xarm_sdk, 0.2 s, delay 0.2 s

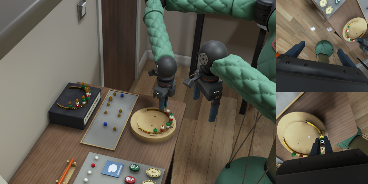R 618 -111 870, 0 0 -100, -80 -60 0, 15. L 608 206 1120, 0 0 -100, 0 -100 0, 110. Base. Camera 1145 1067 1948, -26 -74 -62, -95 31 3
right.set_servo_cartesian([617.5, -110.6, 870.2, 179.9, -0.1, -53.1])
right.set_gripper_position(117)
left.set_servo_cartesian([607.7, 206.3, 1120.4, -180.0, 0.1, 0.0])
left.set_gripper_position(850)
base.move(0.0, 0.0, 0.0)

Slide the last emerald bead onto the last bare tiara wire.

right.set_servo_cartesian([617.5, -110.2, 857.6, 179.9, -0.1, -53.1])
right.set_gripper_position(73)
left.set_servo_cartesian([607.8, 206.2, 1120.4, -180.0, 0.1, 0.0])
base.move(0.3, 0.1, 0.0)
